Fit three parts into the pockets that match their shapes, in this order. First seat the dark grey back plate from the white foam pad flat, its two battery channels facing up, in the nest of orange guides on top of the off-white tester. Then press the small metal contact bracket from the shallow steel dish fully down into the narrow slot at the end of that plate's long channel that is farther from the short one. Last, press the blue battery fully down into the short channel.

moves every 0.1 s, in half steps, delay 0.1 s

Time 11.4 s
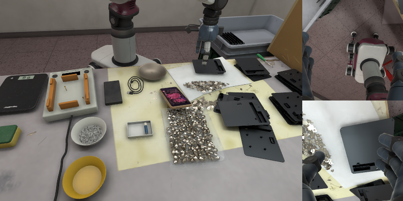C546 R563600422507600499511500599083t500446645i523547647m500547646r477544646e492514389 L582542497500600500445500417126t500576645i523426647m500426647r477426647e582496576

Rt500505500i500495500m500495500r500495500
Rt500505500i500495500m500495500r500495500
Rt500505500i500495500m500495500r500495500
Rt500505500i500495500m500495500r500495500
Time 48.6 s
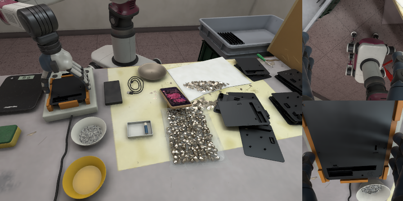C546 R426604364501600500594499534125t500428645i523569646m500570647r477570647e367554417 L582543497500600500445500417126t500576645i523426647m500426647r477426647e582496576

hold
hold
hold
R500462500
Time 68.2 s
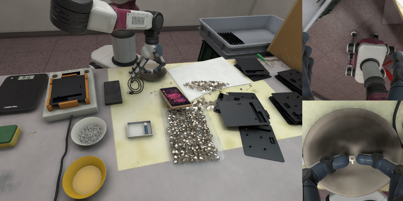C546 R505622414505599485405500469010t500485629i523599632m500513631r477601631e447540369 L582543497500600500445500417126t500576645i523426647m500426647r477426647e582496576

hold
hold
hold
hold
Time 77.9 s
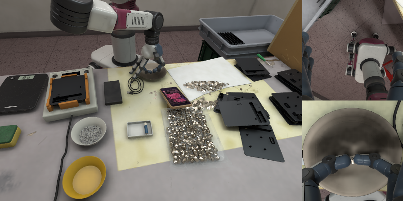C546 R504622414505599485405500469003t500488629i523593637m500509631r477599633e447540369 L582543497500600500445500417126t500576645i523426647m500426647r477426647e582496576

R500498500
R500492500
R500486498
R500484498
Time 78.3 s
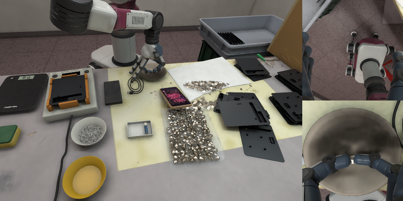C546 R504621414505599485405500469003t500488629i523593637m500509631r477598633e447539369 L582543497500600500445500417126t500576645i523426647m500426647r477426647e582496576

R500490500
hold
hold
hold
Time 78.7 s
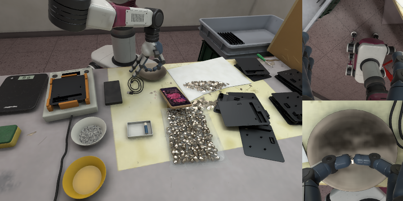C546 R504619413505599485405500469003t500488629i523593637m500509631r477598633e446539369 L582543497500600500445500417126t500576645i523426647m500426647r477426647e582496576

hold
hold
hold
hold
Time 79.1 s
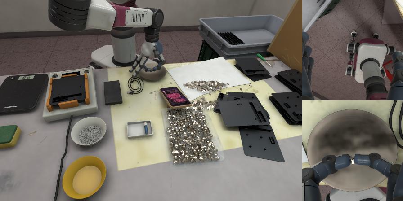C546 R504619413505599485405500469003t500488629i523593637m500509631r477598633e446539369 L582543497500600500445500417126t500576645i523426647m500426647r477426647e582496576

hold
hold
hold
hold
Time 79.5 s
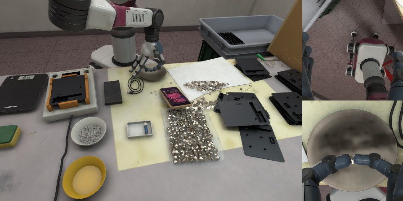C546 R504619413505599485405500469003t500488629i523593637m500509631r477598633e446539369 L582543497500600500445500417126t500576645i523426647m500426647r477426647e582496576

hold
hold
hold
hold
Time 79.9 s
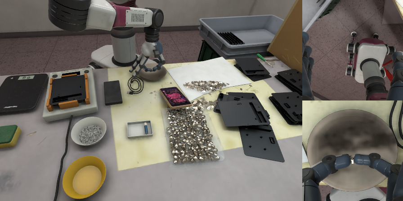C546 R504619413505599485405500469003t500488629i523593637m500509631r477598633e446539369 L582543497500600500445500417126t500576645i523426647m500426647r477426647e582496576

hold
hold
hold
hold
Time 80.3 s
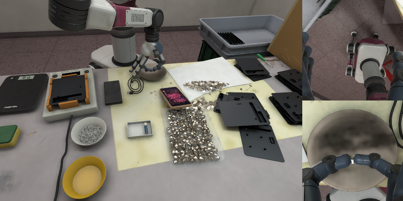C546 R504619413505599485405500469003t500488629i523593637m500509631r477598633e446539369 L582543497500600500445500417126t500576645i523426647m500426647r477426647e582496576

hold
hold
hold
hold
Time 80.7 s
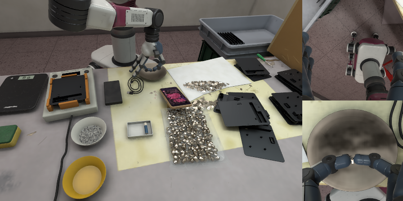C546 R504619413505599485405500469003t500488629i523593637m500509631r477598633e446539369 L582543497500600500445500417126t500576645i523426647m500426647r477426647e582496576

hold
hold
hold
hold
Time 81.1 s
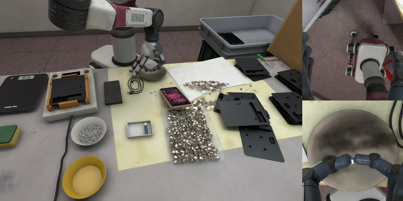C546 R504619413505599485405500469003t500488629i523593637m500509631r477598633e446539369 L582543497500600500445500417126t500576645i523426647m500426647r477426647e582496576

hold
hold
hold
hold
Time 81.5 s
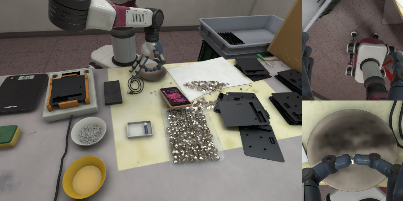C546 R504619413505599485405500469003t500488629i523593637m500509631r477598633e446539369 L582543497500600500445500417126t500576645i523426647m500426647r477426647e582496576

hold
hold
hold
hold
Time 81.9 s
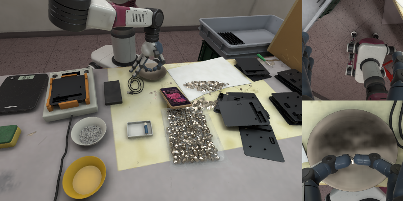C546 R504619413505599485405500469003t500488629i523593637m500509631r477598633e446539369 L582543497500600500445500417126t500576645i523426647m500426647r477426647e582496576

hold
hold
hold
hold
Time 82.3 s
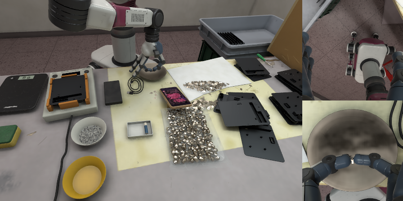C546 R504619413505599485405500469003t500488629i523593637m500509631r477598633e446539369 L582543497500600500445500417126t500576645i523426647m500426647r477426647e582496576

hold
R502480494
R503462484500496500500
R498452464500482500500
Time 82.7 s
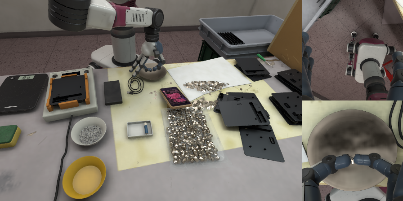C546 R505617413505599485405500469003t500488629i523593637m500509631r477598633e445537369 L582543497500600500445500417126t500576645i523426647m500426647r477426647e582496576

R487456447500468500500
R480460437500462500500
R474464438500460500500
R468468442500460500500
